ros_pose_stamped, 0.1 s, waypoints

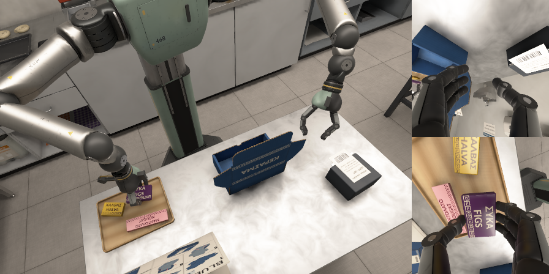R 417 -372 80, 0 -1 -100, -91 42 0, 51, tips 0 -35 145, 23 34 147, 0 34 146, -23 34 146. L 611 252 157, 30 -54 -78, 85 53 -3, 44, tips 0 32 145, 23 -30 147, 0 -30 147, -23 -30 146. Base. Camera 896 -281 867, -56 24 -80, 52 85 -11
right_pose: {position: {x: 0.4167, y: -0.3721, z: 0.0801}, orientation: {x: 0.537, y: -0.844, z: 0.004, w: 0.004}}
right_gripper: {position: 0.0506}
right_thumb: {thumb_x: 0.0000, thumb_y: -0.0345, thumb_z: 0.1448}
right_index: {index_x: 0.0230, index_y: 0.0339, index_z: 0.1468}
right_middle: {middle_x: 0.0000, middle_y: 0.0338, middle_z: 0.1465}
right_ring: {ring_x: -0.0230, ring_y: 0.0337, ring_z: 0.1464}
left_pose: {position: {x: 0.6111, y: 0.2517, z: 0.1568}, orientation: {x: 0.455, y: 0.828, z: -0.173, w: 0.279}}
left_gripper: {position: 0.0438}
left_thumb: {thumb_x: 0.0000, thumb_y: 0.0315, thumb_z: 0.1447}
left_index: {index_x: 0.0230, index_y: -0.0300, index_z: 0.1466}
left_middle: {middle_x: 0.0000, middle_y: -0.0299, middle_z: 0.1466}
left_ring: {ring_x: -0.0230, ring_y: -0.0301, ring_z: 0.1463}
base: {forward: 0.0000, left: 0.0000, turn_left: 0.000}

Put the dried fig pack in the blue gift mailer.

right_pose: {position: {x: 0.4176, y: -0.3676, z: 0.1003}, orientation: {x: 0.539, y: -0.842, z: 0.001, w: 0.004}}
right_gripper: {position: 0.0354}
right_thumb: {thumb_x: 0.0000, thumb_y: -0.0157, thumb_z: 0.1401}
right_index: {index_x: 0.0230, index_y: 0.0239, index_z: 0.1448}
right_middle: {middle_x: 0.0000, middle_y: 0.0233, middle_z: 0.1445}
right_ring: {ring_x: -0.0230, ring_y: 0.0227, ring_z: 0.1444}
left_pose: {position: {x: 0.6099, y: 0.2522, z: 0.1568}, orientation: {x: 0.457, y: 0.828, z: -0.169, w: 0.277}}
left_gripper: {position: 0.0443}
left_thumb: {thumb_x: 0.0000, thumb_y: 0.0313, thumb_z: 0.1447}
left_index: {index_x: 0.0230, index_y: -0.0284, index_z: 0.1465}
left_middle: {middle_x: 0.0000, middle_y: -0.0293, middle_z: 0.1466}
left_ring: {ring_x: -0.0230, ring_y: -0.0309, ring_z: 0.1463}
base: {forward: 0.0000, left: 0.0002, turn_left: 0.001}
